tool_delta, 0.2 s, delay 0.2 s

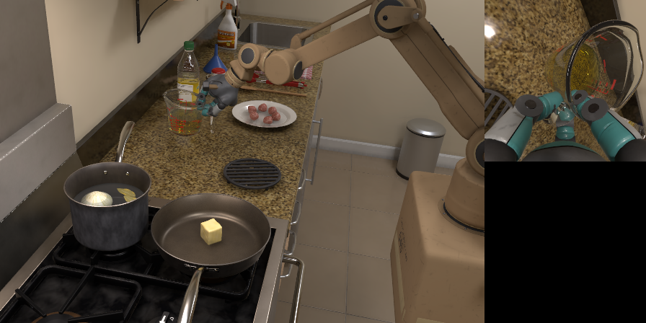R -68 612 1406, -60 79 12, -23 -31 92, 7, tips 0 -14 118, 12 7 121, -12 7 121. Camera 1728, 3 49 87, 100 -6 0

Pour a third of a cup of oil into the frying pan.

R515417451499501498494t500517486i475486474m525486474
